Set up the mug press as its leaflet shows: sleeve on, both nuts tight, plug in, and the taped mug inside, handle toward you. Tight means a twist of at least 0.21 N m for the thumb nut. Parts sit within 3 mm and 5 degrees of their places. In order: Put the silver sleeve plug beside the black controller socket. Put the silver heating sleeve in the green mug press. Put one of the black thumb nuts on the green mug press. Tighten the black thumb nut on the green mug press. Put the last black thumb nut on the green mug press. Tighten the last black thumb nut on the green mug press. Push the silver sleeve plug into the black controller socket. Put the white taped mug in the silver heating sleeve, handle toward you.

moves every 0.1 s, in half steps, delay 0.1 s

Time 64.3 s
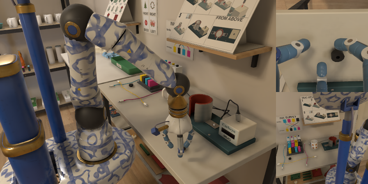C526 R524631400504600505505495600043t500470646i526515647m474514646e456520397

hold
R507502515
R514504532
R519504547
R520504553
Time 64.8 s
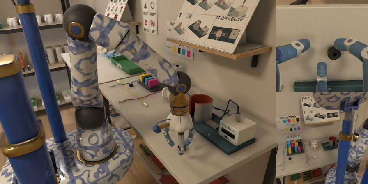C526 R526631404504600504505496600043t500470646i526515647m474514646e457520397

R519504547500502500500
R515502535
R508500520500500500500
hold
hold
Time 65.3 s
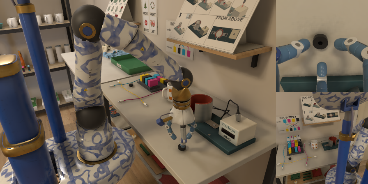C526 R529631414504600503506497600043t500470646i526515647m474514646e463521397

hold
R499512497t500502500i498499500m501500500
R499524497t500503500i495497499m504498499
R501530498t500501500i498499500m501500500
R501528498t500503499i496498499m504498499
R501526498t500502500i499499500m501500500
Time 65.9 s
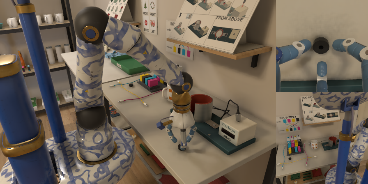C526 R529636413504600504506496600038t500473646i523513646m476514646e466522395

R500524500t500507500i494496500m506497500
R500516500t500510501i491495501m509495501
Rt500503500i498499500m502499500
Rt500503499i495497498m505497498
Rt500505497i491495495m508495495
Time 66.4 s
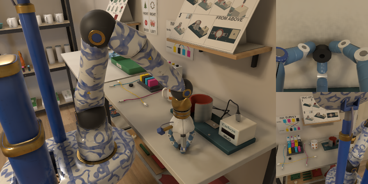C526 R530640413504600503506496600026t500480647i518510647m481511647e469524393

Rt500507497i489494495m511494495
Rm510495495
Ri491495496
Rm509495496
hold
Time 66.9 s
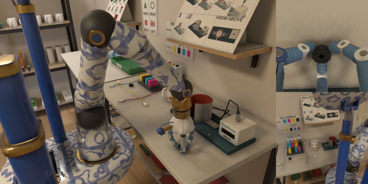C526 R530640413504600503506496600024t500480646i517509646m482510646e469524393

hold
hold
R505484506
R517468514501500498500
R540462530503500495500
R561466545506500495500e527512489
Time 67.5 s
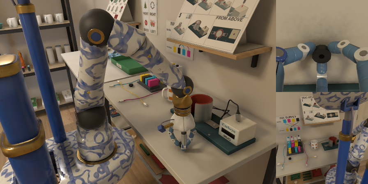C526 R531637414505600504506496600024t500480646i517509646m482510646e468523394

R572468555507500493500e540518484
R573468556507500493500
R575466557508500491500
R573468553508500491500
R564476545506500492500
